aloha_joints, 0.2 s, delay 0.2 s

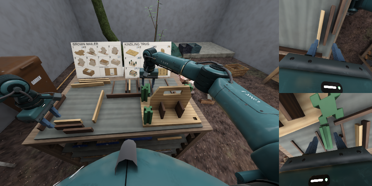R joints 85 13 -85 51 -96 91 -133, 602 -113 93, -1 0 -100, 16 99 -1, 53. L joints 62 78 -64 115 -95 91 -56, 382 370 96, 0 -1 -100, -100 2 0, 46. Torso joints 416. Base. Head -6 43. Camera 112 -8 489, 73 -7 -68, -10 -100 0
[1.079, 1.362, -1.113, 2.002, -1.661, 1.586, -0.976, 0.42, 1.477, 0.229, -1.479, 0.891, -1.680, 1.581, -2.322, 0.48, 0.416, 0.000, 0.000, 0.000, -0.097, 0.750]

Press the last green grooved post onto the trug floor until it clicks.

[1.079, 1.363, -1.113, 2.001, -1.661, 1.586, -0.976, 0.42, 1.437, 0.242, -1.489, 0.912, -1.697, 1.531, -2.304, 0.48, 0.416, 0.000, 0.000, 0.000, -0.096, 0.750]
